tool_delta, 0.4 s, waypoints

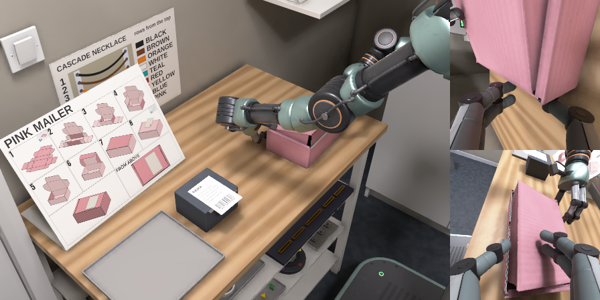R 303 815 1124, -63 65 -42, -74 -33 58, 43, tips 0 -29 145, 12 30 147, -12 32 147. L 120 875 1123, 50 65 58, -37 76 -54, 26, tips 0 23 146, 12 -20 147, -12 -21 146. Base. Camera 927, -1 65 76, 100 1 0

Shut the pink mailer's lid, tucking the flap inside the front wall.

R493493508526500526498t500499500i500501500m500492499 L501523414500499500499t500500500i500499500m500500500 B500500500
